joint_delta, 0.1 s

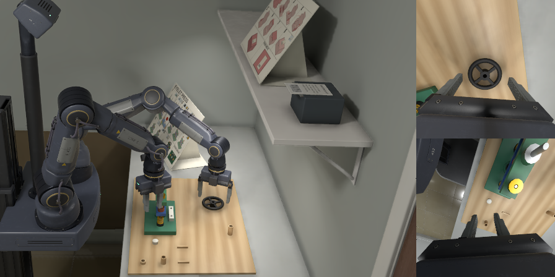R joints -19 17 -7 117 -22 53 90, 377 -172 174, 0 0 -100, 89 45 0, 37. L joints -5 69 19 56 -41 68 -80, 621 61 55, 0 0 -100, 92 -39 0, 105. Torso joints 521. Base. Camera 354 -1589 1190, 12 88 -47, 99 -9 8

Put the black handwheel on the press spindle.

R550514476541478424444500 L500499500501500500498500 B500500500
